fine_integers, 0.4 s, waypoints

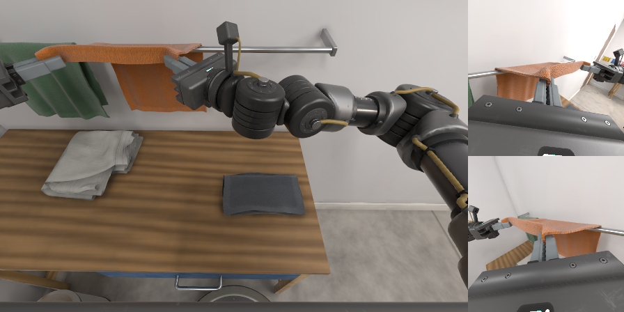R 526 120 1305, 67 74 0, 74 -67 0, 3. L 527 349 1304, 66 -75 0, -75 -66 0, 3. Base. Head 0 52. Camera 125 0 1520, 61 0 -79, 0 -100 0
52586,11974,130492,-17227,-7670,-17294,291,52667,34913,130403,17227,-7778,17208,303,0,0,0,6,9092

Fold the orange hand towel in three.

52010,11781,139374,-17250,-7700,-17258,225,52134,34683,139334,17252,-7736,17237,252,15,0,0,11,9087
